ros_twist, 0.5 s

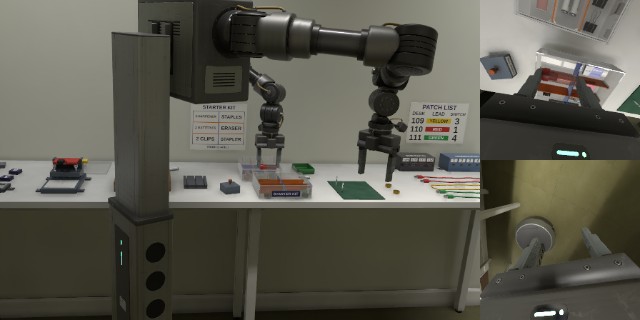R 442 -392 1033, 0 0 -100, 12 -99 0, 81. L 519 192 899, 0 0 -100, 89 -46 0, 65. Base. Camera -675 -1266 1431, 56 78 -27, 82 -58 4

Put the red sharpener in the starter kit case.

right_twist: {linear: {x: 0.000, y: 0.000, z: 0.000}, angular: {x: 0.00, y: 0.00, z: 0.00}}
right_gripper: {position: 0.081}
left_twist: {linear: {x: 0.000, y: -0.001, z: -0.009}, angular: {x: -0.01, y: 0.01, z: -0.01}}
left_gripper: {position: 0.060}
cmd_vel: {linear: {x: 0.000, y: 0.000}, angular: {z: 0.000}}
